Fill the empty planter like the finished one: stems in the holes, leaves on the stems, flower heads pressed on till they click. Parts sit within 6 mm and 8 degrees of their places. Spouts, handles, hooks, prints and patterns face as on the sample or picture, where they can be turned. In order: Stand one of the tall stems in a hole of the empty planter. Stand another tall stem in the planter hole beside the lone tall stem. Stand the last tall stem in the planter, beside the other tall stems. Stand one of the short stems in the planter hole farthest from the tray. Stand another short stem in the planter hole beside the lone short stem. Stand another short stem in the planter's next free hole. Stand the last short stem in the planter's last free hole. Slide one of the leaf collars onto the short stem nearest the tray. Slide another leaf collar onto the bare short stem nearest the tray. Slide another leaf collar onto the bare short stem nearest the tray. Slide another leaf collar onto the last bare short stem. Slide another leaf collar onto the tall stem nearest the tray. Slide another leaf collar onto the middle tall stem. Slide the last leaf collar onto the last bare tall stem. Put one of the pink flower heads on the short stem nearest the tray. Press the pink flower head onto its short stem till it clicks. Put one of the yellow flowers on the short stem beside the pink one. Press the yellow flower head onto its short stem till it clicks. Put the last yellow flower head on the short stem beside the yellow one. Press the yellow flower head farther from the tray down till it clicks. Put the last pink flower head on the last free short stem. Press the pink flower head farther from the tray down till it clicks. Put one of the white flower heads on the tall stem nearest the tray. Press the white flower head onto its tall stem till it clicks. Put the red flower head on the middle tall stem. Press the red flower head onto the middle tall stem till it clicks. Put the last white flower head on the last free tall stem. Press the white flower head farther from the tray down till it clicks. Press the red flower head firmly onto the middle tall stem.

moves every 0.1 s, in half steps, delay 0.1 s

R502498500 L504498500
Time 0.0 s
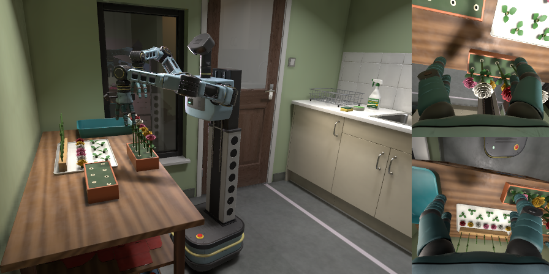C517 R405563677500600500556500417112t519434631i519566631m481566631r481434631e434506748 L411579575500600500444500583112t519566631i519434631m481434631r481566631e487536567

L508482496
L514456492
R504500500 L535434479
L559424464
L586436447
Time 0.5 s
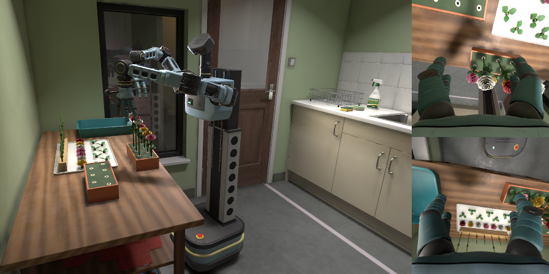C517 R404564677500600500556500417112t519434631i519566631m481566631r481434631e434506748 L414572573500600500444500583112t519566631i519434631m481434631r481566631e488533566

L602460435
L612482427
L616494426
L618496426
L618498428
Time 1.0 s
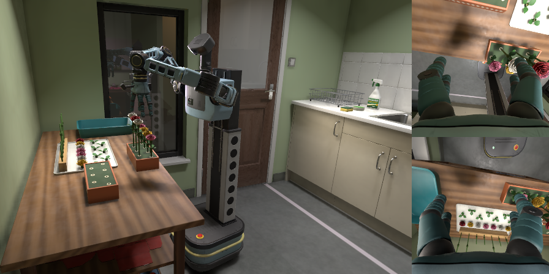C517 R405563677500600500556500417112t519434631i519566631m481566631r481434631e434506748 L436565559499600500444500583112t519566631i519434631m481434631r481566631e507531554

L616496428
L616498426
L616496426e601516485
L616498426
L616496428
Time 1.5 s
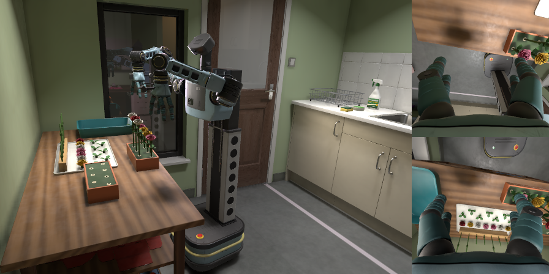C517 R405563677500600500556500417112t519434631i519566631m481566631r481434631e434506748 L461564543499600500444500583112t519566631i519434631m481434631r481566631e531536547

L616496428
L616496428
L614498427
L604498435e568514514
L586498447e556502516
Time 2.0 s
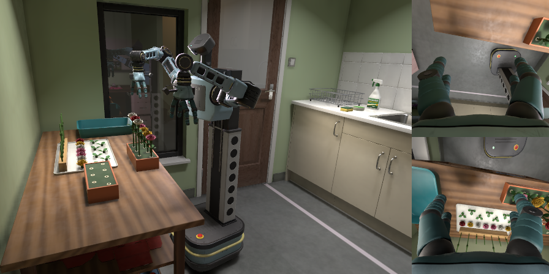C517 R405563677500600500556500417112t519434631i519566631m481566631r481434631e434506748 L485564528499600500444499583112t519566631i519434631m481434631r481566631e550541547

L559498466e536498511
L531498483e518498507
hold
hold
hold
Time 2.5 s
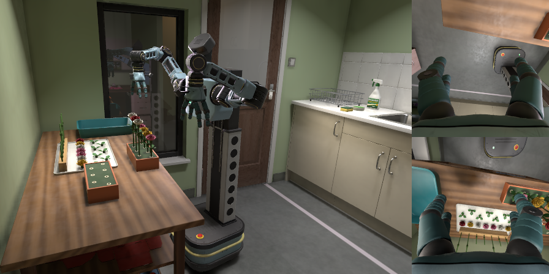C517 R405563677500600500556500417112t519434631i519566631m481566631r481434631e434506748 L495563521500600500444500583112t519566631i519434631m481434631r481566631e558542549

hold
hold
hold
L502498504
L504496504
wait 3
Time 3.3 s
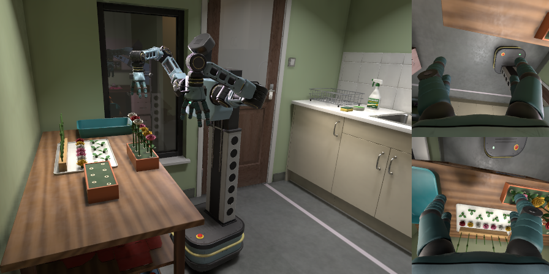C517 R405563677500600500556500417112t519434631i519566631m481566631r481434631e434506748 L495563522500600500444500583112t519566631i519434631m481434631r481566631e558542549

hold
R500498500498500500500
R498496492488504498500
R495492480472510493500e502514516
R487484462452520489500e503524528
R474468443430530484500e503536540
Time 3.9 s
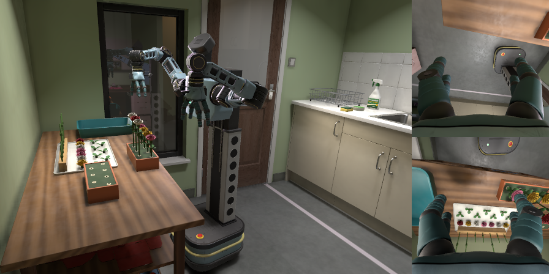C517 R404563674502600491553491416112t519434631i519566631m481566631r481434631e434507749 L495563522500600500444500583112t519566631i519434631m481434631r481566631e558542549

R456446429411540479500e500552550
R432418424391550475500e496568556
R402384431375560470500e494584560
R367352454361572464500e488602558
R328332493353582457500e483612547
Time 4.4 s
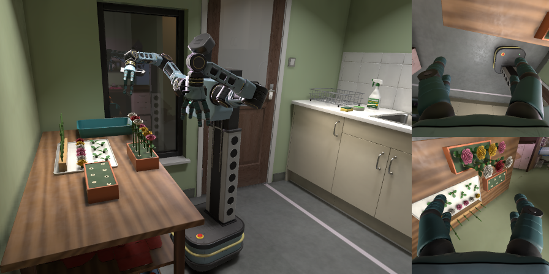C517 R391546657503566425518426435112t519434631i519566631m481566631r481434631e434518759 L495563522500600500444500583112t519566631i519434631m481434631r481566631e558542549

R293332542349590451500e475622535 L500500502
R263354591352598443500
R250402628360602432500
R252468642372600420500
R270538627391592409500
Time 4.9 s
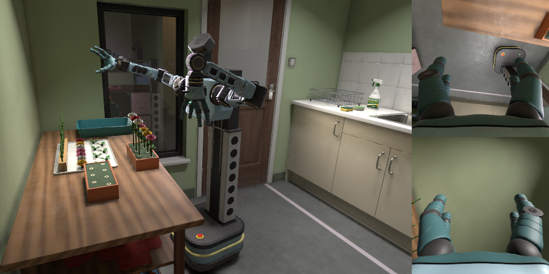C517 R343514671449479417469414541112t519434631i519566631m481566631r481434631e428543766 L495563522500600500444500583112t519566631i519434631m481434631r481566631e558541549

R305598588409582399500e424590428
R351636533431566392500e423568412
R405652477453550391500e425542402
R456648435471534395500e431526396
R501628408487522404500e439502398
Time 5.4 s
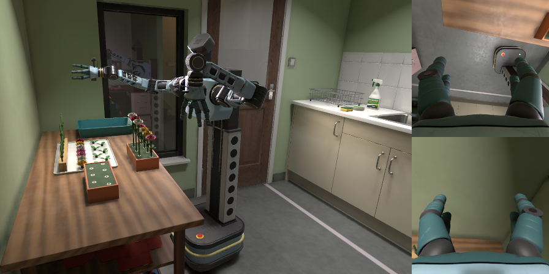C517 R306537683406504466466481592112t519434631i519566631m481566631r481434631e413560752 L495563522500600500444500583112t519566631i519434631m481434631r481566631e558542549

R531600397499510414500e449488402
R551570402506502426500e459480411
R557546416512496440500e468478421
R554528436511494454500e478476439
R541514457509494468500e485480456
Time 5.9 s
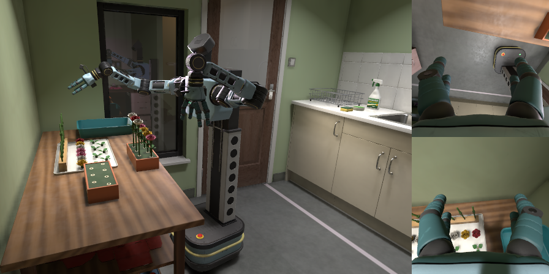C517 R313557663422555472466499594112t519434631i519566631m481566631r481434631e403559732 L495563522500600500444500583112t519566631i519434631m481434631r481566631e558542549

R527506477e493484478
R512502492502498492500e496492488
Re498498494
hold
hold
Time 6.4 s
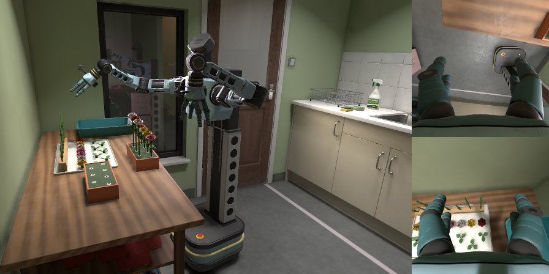C517 R318559659429564473464500593112t519434631i519566631m481566631r481434631e402556727 L495563522500600500444500583112t519566631i519434631m481434631r481566631e558542549

hold
hold
hold
R504498504
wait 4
B500498504
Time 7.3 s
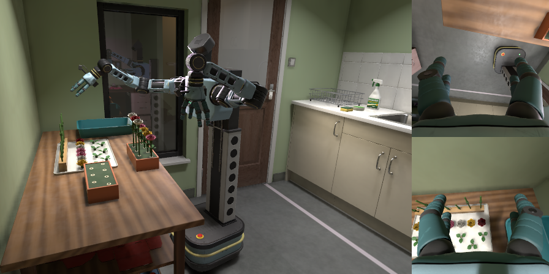C517 R318559659429564472464500593112t519434631i519566631m481566631r481434631e402556727 L495563522500600500444500583112t519566631i519434631m481434631r481566631e558542549

B501490517
B503479536
B504470551
B504468555
B503471548
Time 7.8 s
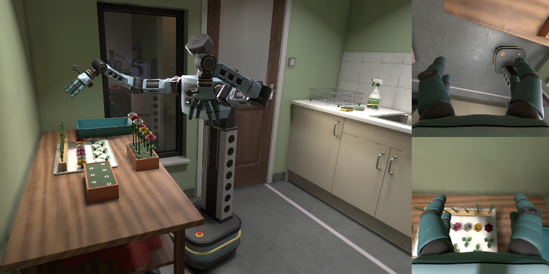C517 R314559644432564465454500589112t519434631i519566631m481566631r481434631e392556722 L506563527500600500435500576112t519566631i519434631m481434631r481566631e564542559

B503480534
B501491515
hold
hold
hold
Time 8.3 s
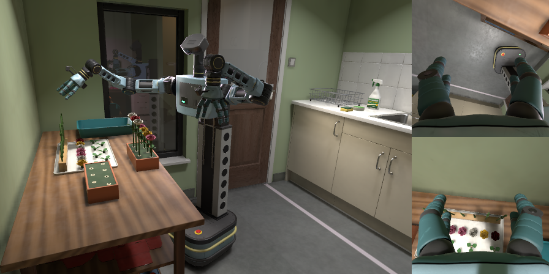C517 R312559633435564459447500585112t519434631i519566631m481566631r481434631e382556716 L513563532500600500429500570112t519566631i519434631m481434631r481566631e569542571

hold
hold
hold
hold
hold
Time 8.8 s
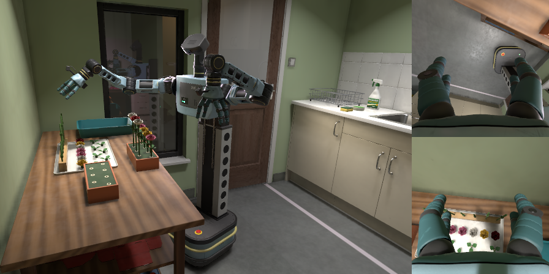C517 R312559633435564459447500585112t519434631i519566631m481566631r481434631e382556716 L513563532500600500429500570112t519566631i519434631m481434631r481566631e569542571

hold
hold
R494506508t500507500i500493500m500493500r500507500
R488514516t500512500i500488500m500488500r500512500
R483520520t500512500i500488500m500488500
R483522521t500511500i500489500m500489500r500511500
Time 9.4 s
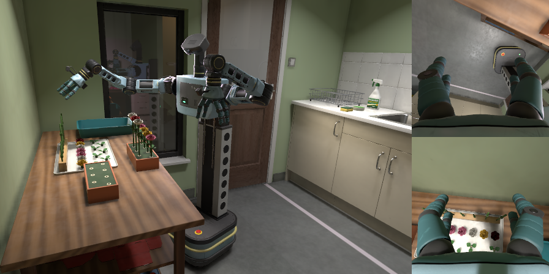C517 R312560634435564459447500585104t519440631i519561632m481560632r481440632e382557717 L513563532500600500429500570112t519566631i519434631m481434631r481566631e569542571

R481522521t500511500i500489500m500489500r500511500
R479524523t500511500i500489500m500489500r500511500
R477528525t500511500i500489500m500489500r500511500
R477528525t500511500i500489500m500489500r500511500
R475530527t500511500i500489500m500489500r500511500
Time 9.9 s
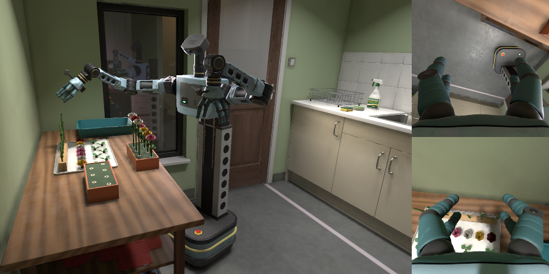C517 R308564638435564459447500585074t519456631i519546632m481546632r481454632e382558720 L513563532500600500429500570112t519566631i519434631m481434631r481566631e569542571

R475530527t500512500i500489500m500489500r500511500
R477530525t500512500i500489500m500489500r500511500
R479530523t500513500i500488500m500488500r500512500
R481528519t500506499i500487499m500487499r500513499
R483528520t500506499i500494499m500494499r500506499
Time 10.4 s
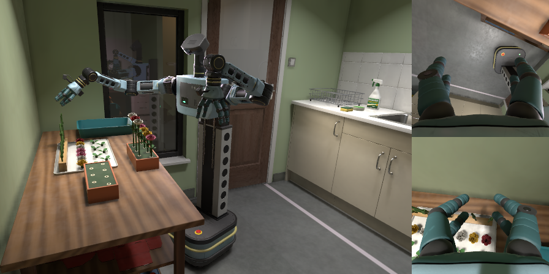C517 R302572643435564459447500585037t519475632i519529632m481529632r481471632e383561723 L513563532500600500429500570112t519566631i519434631m481434631r481566631e569542571

R485526518t500503500i500494500m500494500r500506500
R488524516t500504499i500495498m500495498r500505498
R492520512t500511496i500483494m500483494r500517494
R494518510t500504499i500494498m500494498r500506498
R496516508t500508498i500488496m500488496r500512496
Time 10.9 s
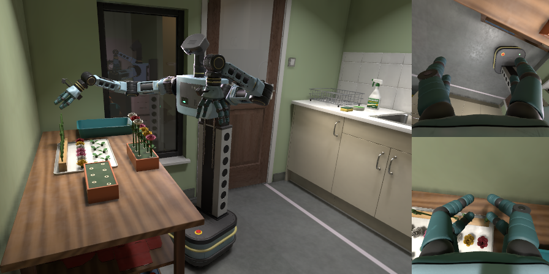C517 R298578647435564459447500585017t519484630i519517630m481517630r481483630e383562724 L513563532500600500429500570112t519566631i519434631m481434631r481566631e569542571

R498516506t500494502i500507503m500507503r500493503
Rt500494502
hold
R502500502
hold
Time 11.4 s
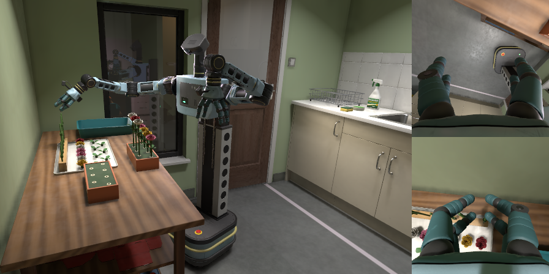C517 R297581647435564459447500585018t519482631i519517630m481517630r481483630e384563725 L513563532500600500429500570112t519566631i519434631m481434631r481566631e569542571

Rt500499500
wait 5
R496516508
R490534516
R487554518
R492564516
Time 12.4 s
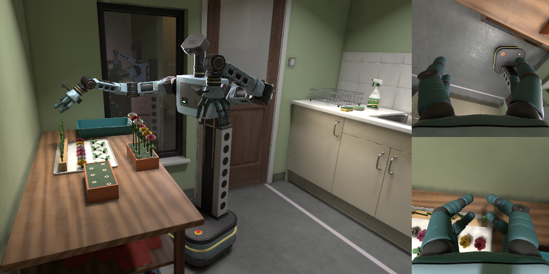C517 R296584649435564459447500585021t519481631i519518631m481518631r481481631e384564725 L513563532500600500429500570112t519566631i519434631m481434631r481566631e569542571

R496562510e506514508
R500554506t500504500i500496500m500496500r500504500e504508506
R502536502e502508500
R502520502t500504500i500496500m500496500r500504500e502508498
Rt500505500i500496500m500496500r500504500e500504496
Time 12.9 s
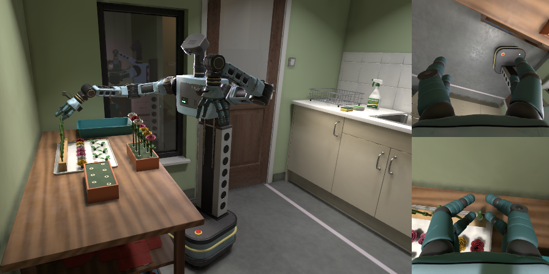C517 R295596650435564459447500585015t519484631i519516631m481516631r481484631e385566727 L513563532500600500429500570112t519566631i519434631m481434631r481566631e569542571

Ri500496500m500496500r500504500
Rt500505500i500496500m500496500r500504500
Rt500505500i500496500m500496500r500504500
Rt500505500i500496500m500496500r500504500
Rt500505500i500496500m500496500r500504500
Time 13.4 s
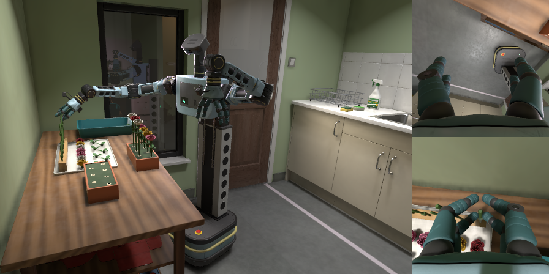C517 R295596650435564459447500585003t519491631i519510631m481511631r481489631e385567727 L513563532500600500429500570112t519566631i519434631m481434631r481566631e569542571

Rt500504500i500496500m500501500r500499500
Rt500503500i500496500m500501500r500499500
Rt500501499i500498499m500496498r500504498
Rt500501499i500497499
Rt500502499m500494499r500506499
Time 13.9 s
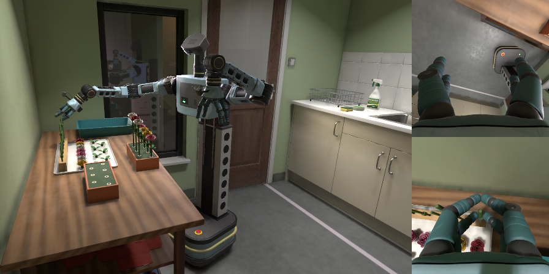C517 R295596650435564459447500585000t519494631i519508631m481510631r481490631e385567727 L513563532500600500429500570112t519566631i519434631m481434631r481566631e569542571

Ri500497499m500495499r500505499
hold
hold
R502482500
R502462500
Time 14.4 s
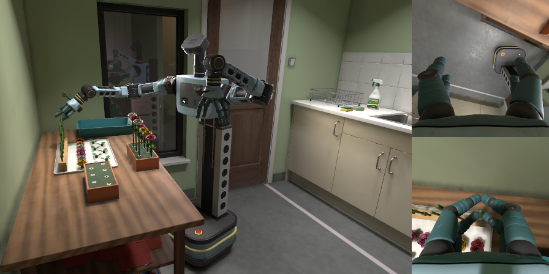C517 R295596650435564459447500585000t519494631i519508631m481510631r481490631e385567727 L513563532500600500429500570112t519566631i519434631m481434631r481566631e569542571

R502436500
R506424502
R522428499500502500500
R544440495500504500500
R574452490500510502500
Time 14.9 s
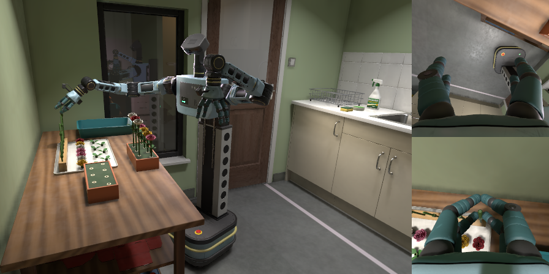C517 R297583650435564460447500585000t519494631i519508631m481510631r481490631e384564727 L513563532500600500429500570112t519566631i519434631m481434631r481566631e569542571

R598464489500514502500
R608476491500516500500
R606486493500516500500
R586494497500512498500e505492520
R566496498
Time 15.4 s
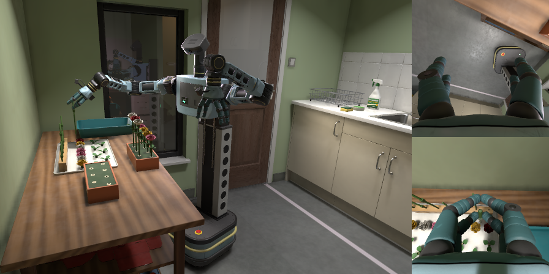C517 R315577648431564466455500590000t519494631i519508631m481510631r481490631e386562734 L513563532500600500429500570112t519566631i519434631m481434631r481566631e569542571

R538498501
hold
hold
hold
hold
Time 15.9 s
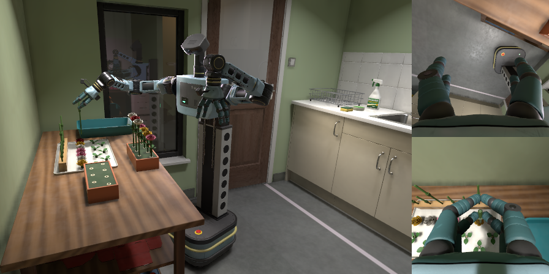C517 R323577648430564468458500591000t519494631i519508631m481510631r481490631e386561736 L513563532500600500429500570112t519566631i519434631m481434631r481566631e569542571

hold
hold
hold
L502496502
L502494502
Re500492500 L502488502e498488500
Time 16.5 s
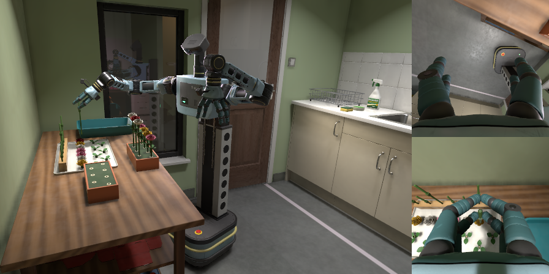C517 R323577648430564468458500591000t519494631i519508631m481510631r481490631e386561736 L513563532500600500429500570112t519566631i519434631m481434631r481566631e569542571

R502500502e502486502 L500484502e498482500
Re502482502 L500478502e498476500
Re502480502 L502476502e498474498
Re502478502 L502472502e498470498
Re502474502 L502466502e498466500
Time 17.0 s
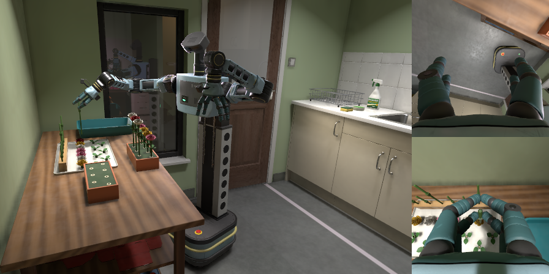C517 R323577648430564468458500591000t519494631i519508631m481510631r481490631e387558736 L513560532500600500429500570112t519566631i519434631m481434631r481566631e569538571

Re502472502 L500462502e498462500
Re502470502 L502458502e498458498
Re504464502 L502454502e498454498
Re504462502 L502452502e500450500
Re502460500 L502450502e498448500
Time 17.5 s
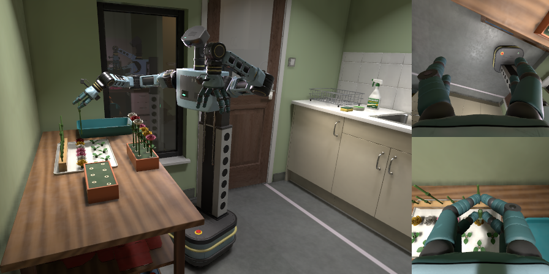C517 R323577648430564468458500591000t519494631i519508631m481510631r481490631e387552737 L513551532500600500429500570112t519566631i519434631m481434631r481566631e569530571

Re502464500 L502448502e496450498
Re502464498 L500444502e496448498
Re502462498 L500444502e496446498
Re502462498 L500442502e496444498
R502500502e502462496 L502442502e498446498
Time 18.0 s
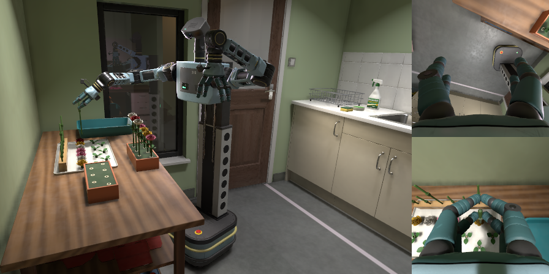C517 R323577648430564468458500591000t519494631i519508631m481510631r481490631e388543738 L513540532500600500429500570112t519566631i519434631m481434631r481566631e569519571

Re502462496 L502442502e498444500
Re502464494 L502442502e498444500
Re502464494 L502444502e498444500
Re502464494 L502444504e498446500
Re502466492 L502448504e498448500
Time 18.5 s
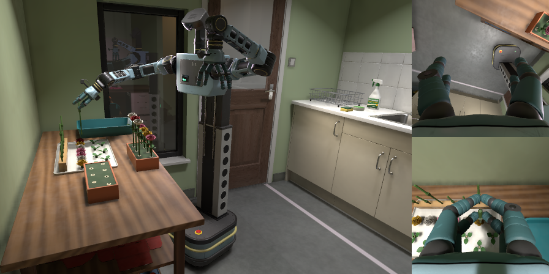C517 R323577648430564468458500591000t519494631i519508631m481510631r481490631e388535737 L513528532500600500429500571112t519566631i519434631m481434631r481566631e569507571

Re502466492 L502450502e498450498
Re502466490 L502452502e498450498
Re502464490 L502454502e500448500
R502498502e502466490 L502456502e502448500
Re502470490 L502460502e500454500
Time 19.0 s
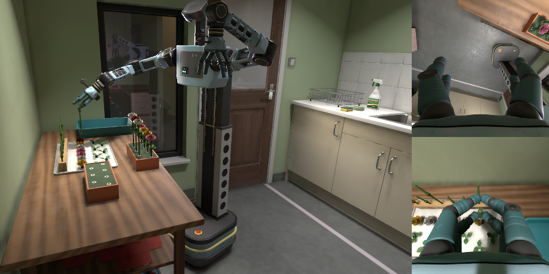C517 R323577648430564468458500591000t519494631i519508631m481510631r481490631e389527736 L513517532500600500429500570112t519566631i519434631m481434631r481566631e569496571

Re502476490 L500462502e498460500
Re502480492 L500468502e498466498
L500470502e496472498
Re500486494 L502476502e498476500
R502496502e500490494 L502480504e498482500
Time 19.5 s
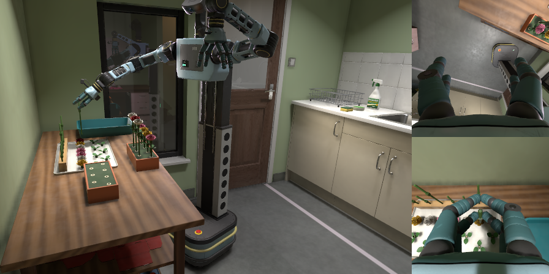C517 R323577648430564468458500591000t519494631i519508631m481510631r481490631e390522734 L513509532500600500429500570112t519566631i519434631m481434631r481566631e569488571

Re500492494 L502484504e498486500
hold
hold
hold
hold
B502503507
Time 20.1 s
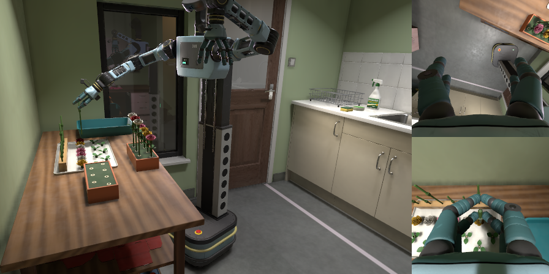C517 R324577648430564468458500591000t519494631i519508631m481510631r481490631e390520734 L513507532500600500429500570112t519566631i519434631m481434631r481566631e569485571

B507507519
B513513535
B517519549
B521524560
L508502492 B524527568
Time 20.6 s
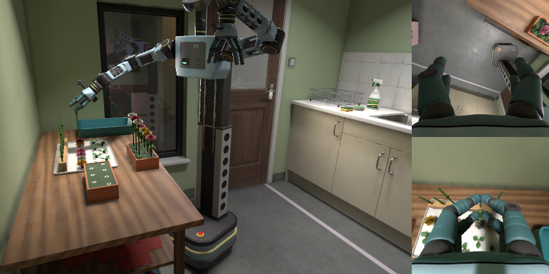C517 R327577626434564461450500587000t519494631i519508631m481510631r481490631e386520716 L526506528500600500423501564112t519566631i519434631m481434631r481566631e579485571

B525529574
B525530576
B525529574
B523527568
B520524560
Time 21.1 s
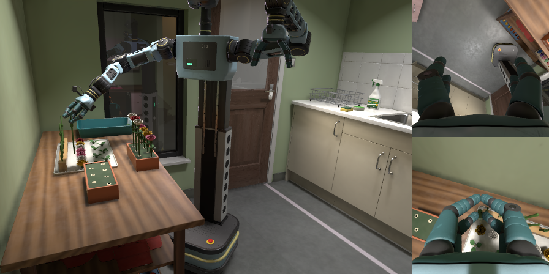C517 R352577561446564446429500571000t519494631i519508631m481510631r481490631e384520665 L569506518500600500409500542112t519566631i519434631m481434631r481566631e609485575

B517519549
B513513535
B507507520
hold
hold
